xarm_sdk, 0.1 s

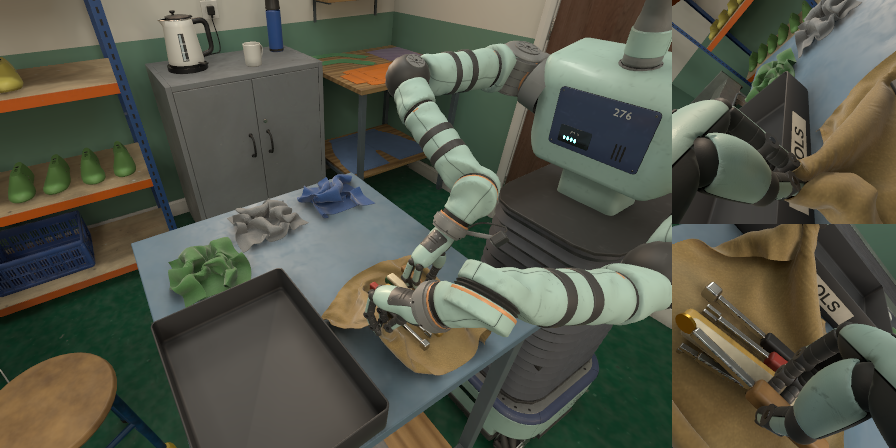R 528 -15 41, 0 -1 -100, 100 -8 0, 11, tips 13 28 104, 17 51 106, 3 52 105. L 684 57 97, 7 -16 -98, -42 89 -18, 0, tips 10 -35 105, 18 -39 104, 4 -40 106. Base. Camera 935 335 576, -41 -68 -60, -85 52 -1
right.set_servo_cartesian([528.5, -14.8, 40.7, 179.9, 0.4, 85.6])
right.set_gripper_position(112)
right.move_thumb(12.8, 28.0, 104.4)
right.move_index(17.1, 50.9, 105.7)
right.move_middle(3.0, 51.5, 104.9)
left.set_servo_cartesian([684.1, 56.8, 97.5, -169.8, -0.3, -154.9])
left.set_gripper_position(0)
left.move_thumb(10.5, -34.6, 104.9)
left.move_index(17.8, -39.1, 104.5)
left.move_middle(4.1, -40.2, 106.2)
base.move(0.0, 0.0, 0.0)

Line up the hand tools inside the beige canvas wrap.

right.set_servo_cartesian([545.6, -17.7, 47.1, 180.0, 0.4, 89.1])
right.set_gripper_position(0)
right.move_thumb(14.8, 47.4, 96.7)
right.move_index(16.7, 37.0, 100.5)
right.move_middle(3.4, 45.3, 102.1)
left.set_servo_cartesian([684.1, 57.0, 97.5, -169.9, -0.3, -154.9])
left.move_thumb(15.1, -57.5, 94.7)
left.move_index(15.2, -24.7, 97.1)
left.move_middle(4.3, -31.5, 101.3)
